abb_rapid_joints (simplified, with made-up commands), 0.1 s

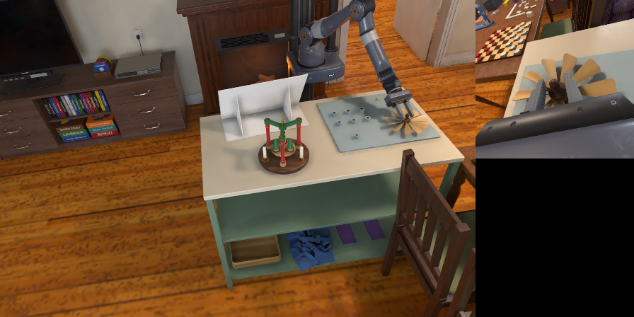R joints -31 61 80 -136 27 -30, 673 289 68, 86 15 -49, 18 -98 0, 34. Torso joints 500. Base. Camera 1956 -533 1112, -75 1 -67, 11 99 -11
MoveAbsJ [-31.1,60.8,80.2,-136.1,26.8,-30.1], v10, fine, tool0;
g_MoveTo 33.8;
Set_torso [499.6];
Set_base [0.0,0.0,0.0];

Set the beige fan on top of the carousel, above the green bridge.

MoveAbsJ [-31.1,60.8,80.1,-135.9,26.7,-30.4], v10, fine, tool0;
g_MoveTo 0.0;
Set_base [0.0,-0.2,0.0];
